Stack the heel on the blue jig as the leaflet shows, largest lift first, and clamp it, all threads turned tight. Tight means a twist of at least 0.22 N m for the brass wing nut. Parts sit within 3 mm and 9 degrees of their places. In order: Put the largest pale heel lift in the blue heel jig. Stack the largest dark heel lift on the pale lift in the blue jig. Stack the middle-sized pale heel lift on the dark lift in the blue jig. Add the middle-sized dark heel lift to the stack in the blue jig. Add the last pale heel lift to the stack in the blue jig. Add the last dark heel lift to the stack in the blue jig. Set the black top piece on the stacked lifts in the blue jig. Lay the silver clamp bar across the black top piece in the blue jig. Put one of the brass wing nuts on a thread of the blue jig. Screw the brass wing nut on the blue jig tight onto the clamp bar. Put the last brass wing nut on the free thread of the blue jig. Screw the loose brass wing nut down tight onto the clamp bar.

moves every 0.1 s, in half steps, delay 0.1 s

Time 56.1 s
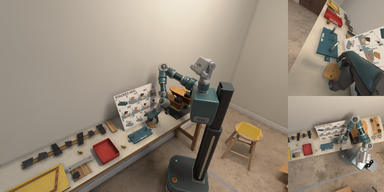C532 R517728501500600499404500472045t514506621i515589622m506543574r490540566l479539560e545636579

hold
hold
hold
R501502498t501501498i500497496
R501506498t501503499i500498500
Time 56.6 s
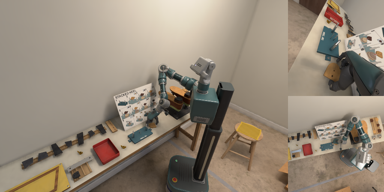C532 R517730501500600499404500472045t514506621i515588622m506543574r490540566l479539560e544638579

R501508498t501507498i500494500m500500498r500501498l500501498
R501508498t500502499i500499500m500500499r500501500l500501500
R502506496t501504499i501495498m500500498r500500499l500500499
Rt500503500i501495499m500500497r500500497l501500497
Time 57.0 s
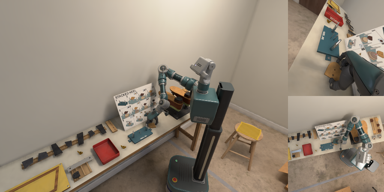C532 R517731501500600499404499472039t515511619i515585621m506543573r490541565l478539559e544639579

Rr500500497l501500497
Rm500500497r500500497
R501504498m500500497r500500497l501501498
Rm500500497l500500498
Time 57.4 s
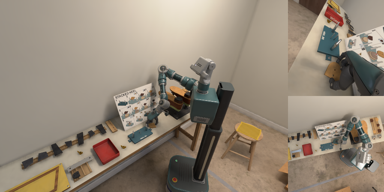C532 R517731501500600499404500472037t515511619i515583620m506544570r490540562l479539556e544639579

R503502499m500500497r500501497l500500498
Rt501503499m500500497l500501498
hold
hold
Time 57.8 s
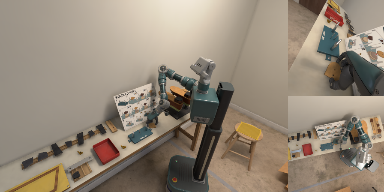C532 R517731501500600499404500472036t515512619i515583620m506544566r490541559l479540553e544639579

Rm500501499r500501499l500501499
R501504498
R501506498
R501508498e497498496
R503510499e496500494
R503512499e497504496
Re498510499
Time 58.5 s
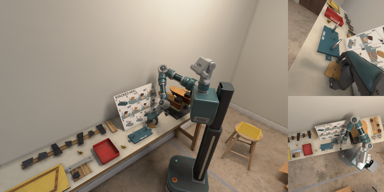C532 R517731501499600499404499472036t516513619i515583620m506545564r490542558l478542552e543639579

R501512498
hold
hold
R503512499
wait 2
R503508499
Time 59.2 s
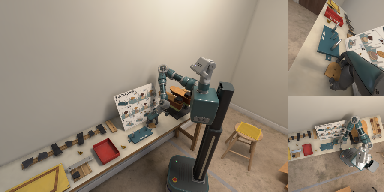C532 R517731501499600499404499472037t516512618i515582620m506545564r490542558l478542552e543639579

R503504499
R503496499
R503490499
R503482499t499503500i500497499
R504478497
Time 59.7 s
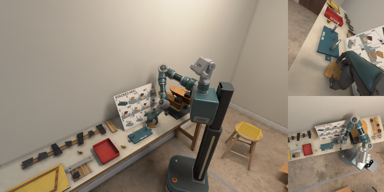C532 R517730501500600499404500472034t516513618i516581620m506545564r490542558l478542552e544638579

R502476496
R502478496t500494498i500504497m500499510r500498508l501497507
R501484498t500497493i499502492
Rt500499493i499500492r500499507
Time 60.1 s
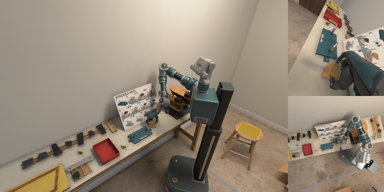C532 R517725501500600500404500472035t515512617i516581617m506543570r490540562l479540556e545635579

Rt500503492i500497492l500500502
Rt501505494i501496495
Rt501505496i501496498
Rt501505498i501496499
